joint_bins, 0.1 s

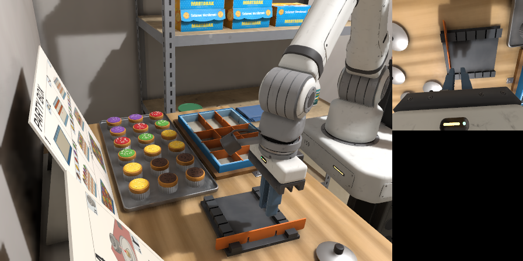R joints -35 29 102 -1 50 33, 493 303 847, 0 -1 -100, 5 -100 1, 13. Torso joints 381. Base. Camera 760 723 1250, -25 -85 -46, -96 27 2

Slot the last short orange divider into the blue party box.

126 130 126 128 128 130 31 128 128 128 128
